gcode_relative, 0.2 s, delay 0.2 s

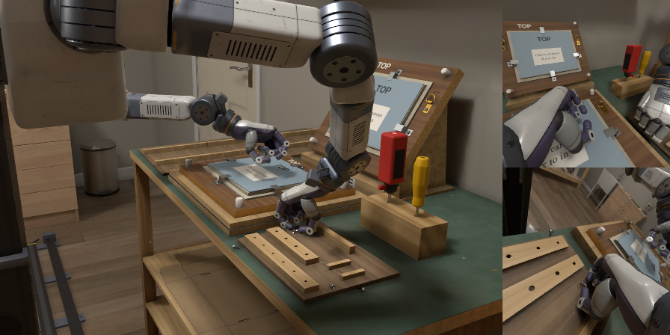R 481 -76 7, 0 0 -100, -44 90 0, 5, tips 18 32 106, 18 61 107, 6 43 74, -10 40 66, -21 39 60. L 530 112 109, 11 -62 -77, -97 10 -22, 5, tips 17 -32 106, 18 -61 108, 7 -44 74, -10 -41 66, -21 -39 59. Base. Camera -82 -974 493, 43 85 -30, 89 -45 0

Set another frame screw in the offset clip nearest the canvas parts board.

T1 G91 G1 X0.0 Y0.0 Z0.0 A0.0 B0.0 C0.0 S0.5
T1 M100 (index) 1.1 -2.3 0.9
T2 G91 G1 X0.0 Y0.0 Z0.0 A0.0 B0.0 C0.0 S5.7
